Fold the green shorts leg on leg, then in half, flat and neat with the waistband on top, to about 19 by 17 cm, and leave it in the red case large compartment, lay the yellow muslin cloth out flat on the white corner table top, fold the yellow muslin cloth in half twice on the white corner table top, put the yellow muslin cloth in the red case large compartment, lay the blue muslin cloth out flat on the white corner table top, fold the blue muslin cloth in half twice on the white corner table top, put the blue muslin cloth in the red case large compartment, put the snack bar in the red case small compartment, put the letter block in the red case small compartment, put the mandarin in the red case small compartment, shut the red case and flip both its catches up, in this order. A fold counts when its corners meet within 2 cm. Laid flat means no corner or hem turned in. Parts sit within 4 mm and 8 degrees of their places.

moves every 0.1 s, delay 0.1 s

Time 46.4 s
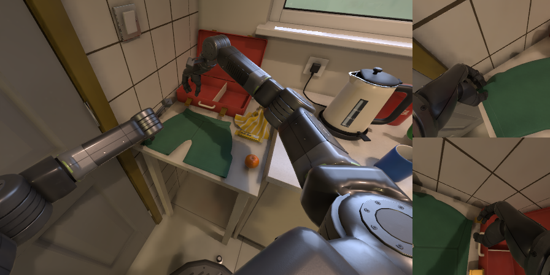C546 R492596415500600500426500567032t515524624i524570625m506570626r490540566l479539560e560566343 L450622373508596525584507447024t515472625i524434625m506433625r490460566l479460559e425572280 E470544

L497500503490499504500m500494500
L497500503490499504500
L496500503489499503500
L496500503490500503500
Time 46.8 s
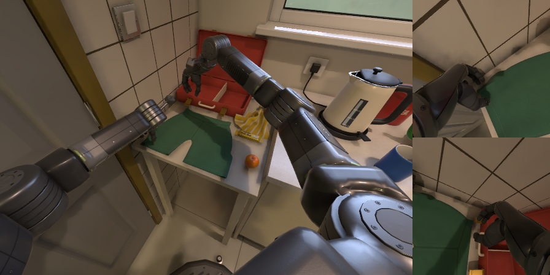C546 R492596415500600500426500567032t515524624i524570625m506570626r490540566l479539560e560566343 L448623374503599511585503447041t515482624i524425625m506425625r490460566l479460559e434569284 E470544

L497500502492500503500
L498500500495500502500
L499499499497500501500
hold
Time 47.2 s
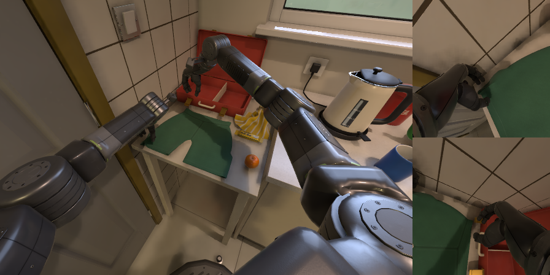C546 R492596415500600500426500567032t515524624i524570625m506570626r490540566l479539560e560566343 L447624375500600500585500447042t515482625i524425625m506425625r490460566l479460559e441567286 E470544

hold
hold
L499500498
L499502498
L499503498
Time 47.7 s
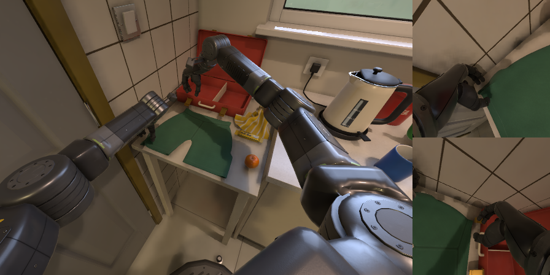C546 R492596415500600500426500567032t515524624i524570625m506570626r490540566l479539560e560566343 L447624375500600500585500447042t515482625i524425625m506425625r490460566l479460559e442567286 E470544

L500503498
L500503498
L500503498
L499502498
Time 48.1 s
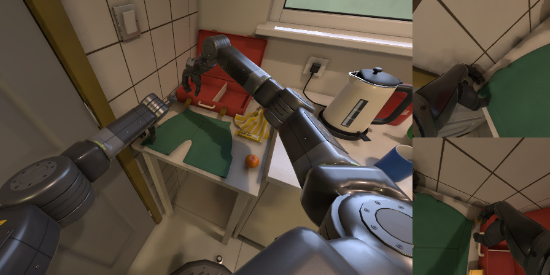C546 R492596415500600500426500567032t515524624i524570625m506570626r490540566l479539560e560566343 L447626375500600500585500447042t515482625i524425625m506425625r490460566l479460559e442568286 E470544

L499502498
L499503498501499500500
L499503498
L500503498
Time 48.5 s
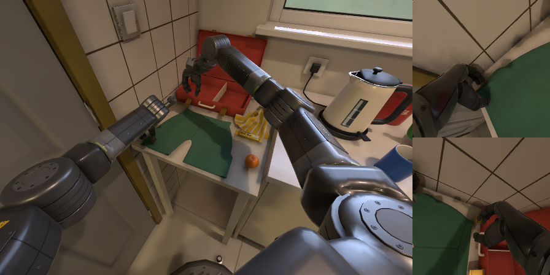C546 R492596415500600500426500567032t515524624i524570625m506570626r490540566l479539560e560566343 L447627375500600500585500447042t515482625i524425625m506425625r490460566l479460559e442569286 E470544

L500503498
L500503498
L499503498
L500503498
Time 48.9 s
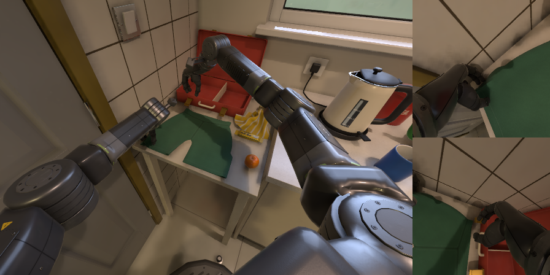C546 R492596415500600500426500567032t515524624i524570625m506570626r490540566l479539560e560566343 L447629375500600501585500448042t515482625i524425625m506425625r490460566l479460559e443570286 E470544

L500503498
L500499498
hold
hold
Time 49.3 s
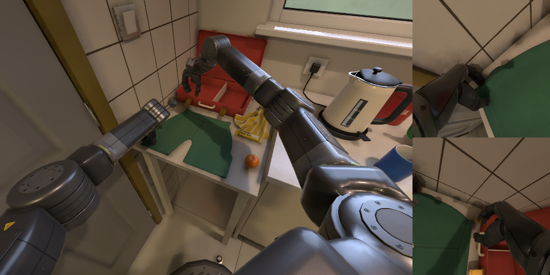C546 R492596415500600500426500567032t515524624i524570625m506570626r490540566l479539560e560566343 L447630375500600500585500447041t515481624i524425625m506425625r490460566l479460559e443570286 E470544

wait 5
L500500498
L500501498
Lt501499500m500501500
L499501498t500498500
Lt501492499i499503500m500503499r500500498l500500499
L499502498t501487498i499505500m500505499r500500497l500500497
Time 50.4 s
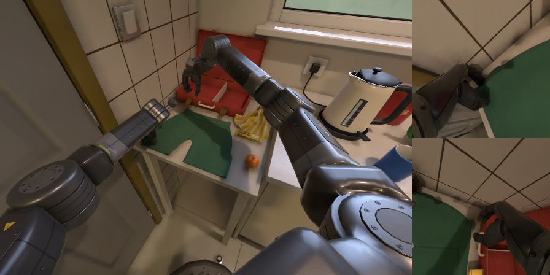C546 R492596415500600500426500567032t515524624i524570625m506570626r490540566l479539560e560566343 L447630375500600500585500447039t515480624i524426625m506426625r490460566l479460559e443571286 E470544

Lt501485497i499506499m500506498r500500497
Lt501487498i500506499m500506499r500500497l501499498
Lt501491498i500505499m500505499r500500497l501499498
Lt501494499i500504500m500504500r500500497l501499498
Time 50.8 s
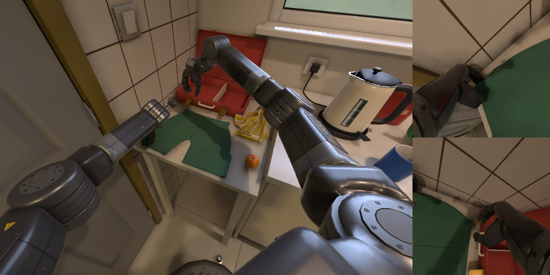C546 R492596415500600500426500567032t515524624i524570625m506570626r490540566l479539560e560566343 L447630375500600500585500447018t516466622i523433624m506434623r490460562l479460556e443571286 E470544

Lt500494499i500504500m500504500r500500497l500500498
Li500504500r500499497l500500498
L499501498t500495499i500504499m500503499l500500498
Lt500498500i500503500m500502500r500499498l500499498
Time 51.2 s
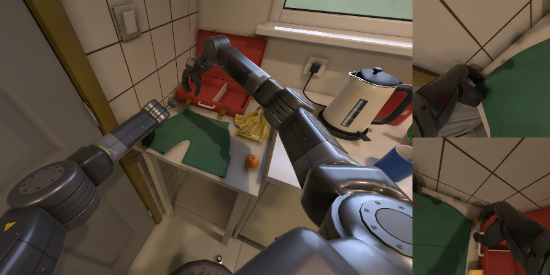C546 R492596415500600500426500567032t515524624i524570625m506570626r490540566l479539560e560566343 L447630375500600501585500447009t516461621i523437624m506438623r490459558l479459553e443571286 E470544

L500501498t500501501i500501500m500501501r500499498l500499498
Lt499504502i500500501m500499502
L500502498m500499501r499499500l500500501
Lt500500501i500502500m500502499
L500502498t500501501i500501500m500502500
Lt500496499i500503499m500504499
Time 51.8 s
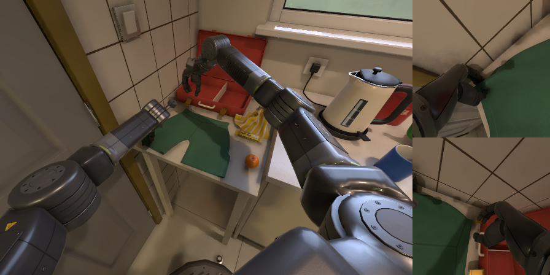C546 R492596415500600500426500567032t515524624i524570625m506570626r490540566l479539560e560566343 L447630375500600501585501447007t516461622i523438625m506439624r490458557l478458552e444571286 E470544

L500501498t500493498i499505499m500505499l501500499
Lr500499499
L499501498i500504499l500500499
Lt501494498i500504499m500504498r500499499l500500499
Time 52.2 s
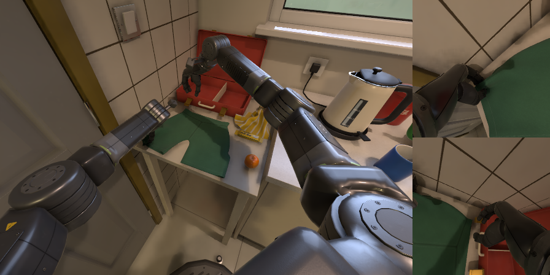C546 R492596415500600500426500567032t515524624i524570625m506570626r490540566l479539560e560566343 L447630375500600501585500447002t516459622i523442624m506442624r490457556l478458551e444571286 E470544

hold
L499502498t500493498
Lm500504499
hold
Li499504499
hold
Lt500492497m499505498
hold
L499499498i500504499
hold
L499498497501500500500
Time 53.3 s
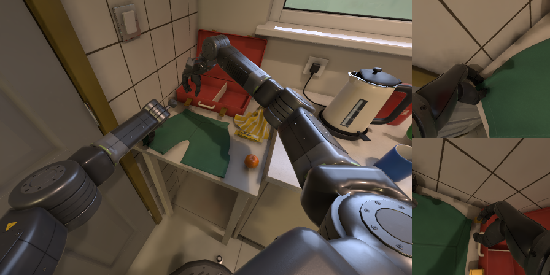C546 R492596416500600500426500567032t515524624i524570625m506570626r490540566l479539560e560566344 L447630375500600500585500447001t516459622i523442624m506443624r490457556l478458551e443571286 E470544

L500496496502500500500
L500493496503500500500
L500491497503500499500
L500491497504501499500
